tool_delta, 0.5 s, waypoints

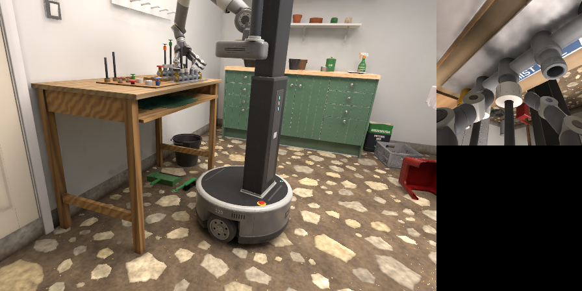R -206 72 1778, 25 87 -43, 91 -5 42, 43, tips 0 -34 176, 30 124 157, 0 32 178, -30 121 160. Base. Camera 999, 1 32 95, 100 -5 0

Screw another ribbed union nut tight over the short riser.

R500500500500500500488t500505500i500500500m500494500r500504496 B500500500
